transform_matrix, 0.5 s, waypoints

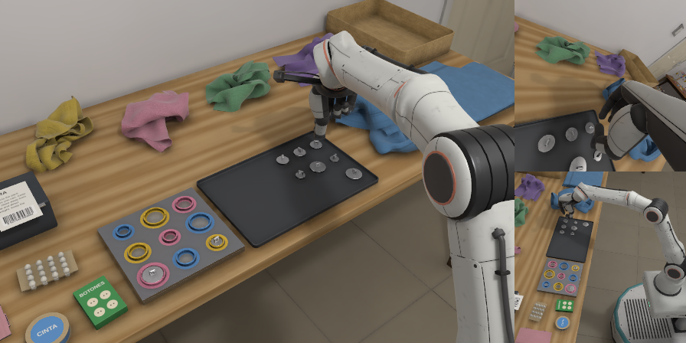R 663 -441 833, -1 0 -100, 55 -84 -1, 2, tips 24 50 155, 26 84 156, 9 62 105, -14 58 94, -30 56 85. Camera 138 383 1529, 50 -57 -65, -74 -67 2
matrix: 0.836 0.549 -0.009 0.663 0.549 -0.836 0.002 -0.441 -0.007 -0.006 -1.000 0.833; gripper: 0.002; thumb: 0.024 0.050 0.155; index: 0.026 0.084 0.156; middle: 0.009 0.062 0.105; ring: -0.014 0.058 0.094; little: -0.030 0.056 0.085

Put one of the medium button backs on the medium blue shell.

matrix: 0.837 0.548 -0.004 0.664 0.548 -0.837 0.006 -0.444 -0.001 -0.007 -1.000 0.789; thumb: 0.024 0.049 0.155; index: 0.025 0.084 0.156; ring: -0.014 0.058 0.093
